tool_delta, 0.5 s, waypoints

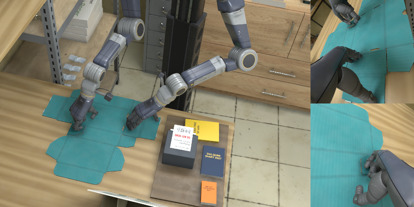R -196 1308 1061, 16 98 13, -67 20 -72, 29, tips 16 16 107, 16 78 107, 6 44 74, -10 40 67, -21 39 60. L 29 1309 1085, -3 100 -1, 96 3 26, 96, tips 15 13 123, 21 -106 124, 4 -108 125, -13 -107 122, -28 -104 102. Base. Camera 2174, 5 74 67, 100 -6 0

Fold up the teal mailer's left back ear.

R506487449500500500499t500500500i499500501m500500500r500501499l500500500 L500504509496500500494t500495502m500506502
